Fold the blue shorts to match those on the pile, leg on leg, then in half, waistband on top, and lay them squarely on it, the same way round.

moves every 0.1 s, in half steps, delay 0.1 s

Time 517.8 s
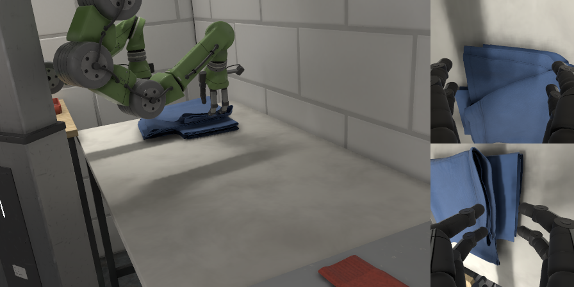C520 R492587596483588544531547417044t518470646i518530647m482530647r482470647e451560519 L436586609500600500464500593126t519574647i518426647m482426647r482574647e374549570

R478502504507500502500
R478502504508500504500
R478502504508500504500
R481502505507500502500
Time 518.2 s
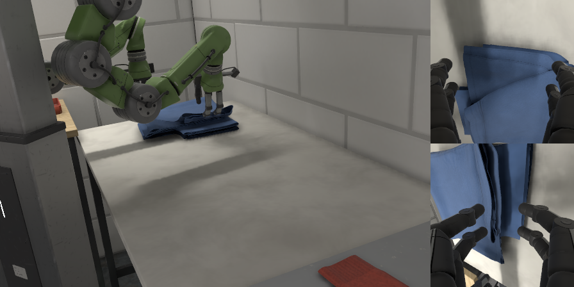C520 R488588597481586548530552420044t518470646i518530647m482530647r482470647e448562517 L436586609500600500464500593126t519574647i518426647m482426647r482574647e374549570

R482504504507500502500
R483502506507500502500
R485504506505500502500
R487502505505498502500
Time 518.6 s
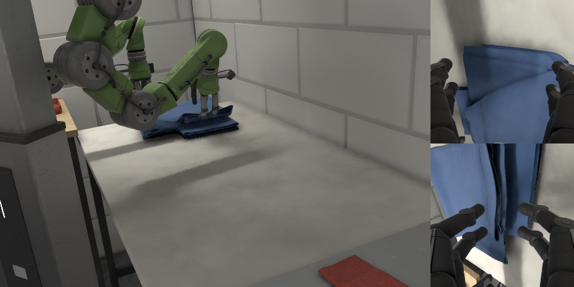C520 R485589598480583552530555422044t518470646i518530647m482530647r482470647e447567516 L436586609500600500464500593126t519574647i518426647m482426647r482574647e374549570

R488502502
R488500502503500501500
hold
hold
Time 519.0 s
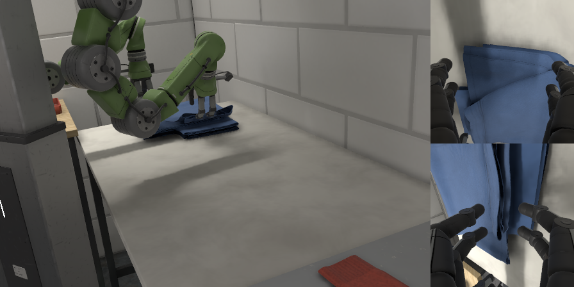C520 R483589599479582553529557423044t518470646i518530647m482530647r482470647e447571516 L436586609500600500464500593126t519574647i518426647m482426647r482574647e374549570

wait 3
R499500498
R500502500
hold
hold
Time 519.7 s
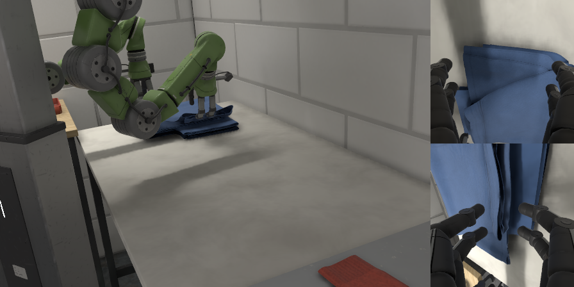C520 R483590599479582553529557423044t518470646i518530647m482530647r482470647e447571516 L436586609500600500464500593126t519574647i518426647m482426647r482574647e374549570

Re504520505
Re504520505
Re504514505 Le500498500
hold
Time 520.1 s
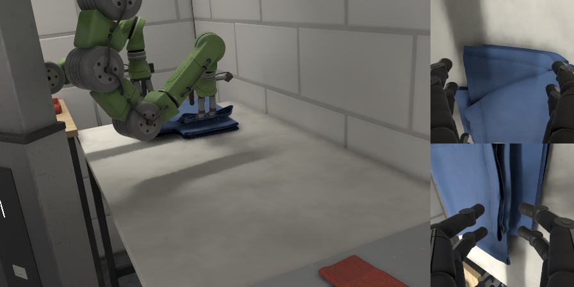C520 R483590599479582553529557423044t518470646i518530647m482530647r482470647e448573517 L436586609500600500464500593126t519574647i518426647m482426647r482574647e374549570

R497500499 L499500498
R496504501
R496512506
R495516510
